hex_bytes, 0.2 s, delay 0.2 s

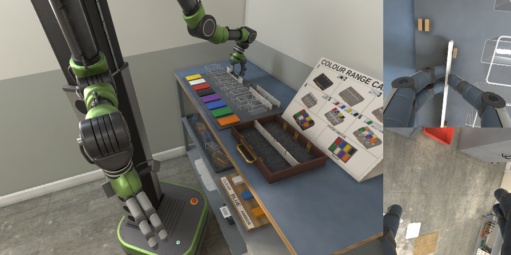R -139 468 263, 33 83 -45, 50 -56 -67, 126, tips 0 -75 146, 12 74 147, -12 74 147. L 232 591 1260, 11 99 3, -95 11 -31, 0, tips 0 7 144, 12 -7 146, -12 -7 146. Base. Camera 643, -5 60 79, 100 9 0

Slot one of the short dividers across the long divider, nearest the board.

8008008008008008000008008008008008008008008008008027C36D79467F9800FFF800800800800800800800800800800800800
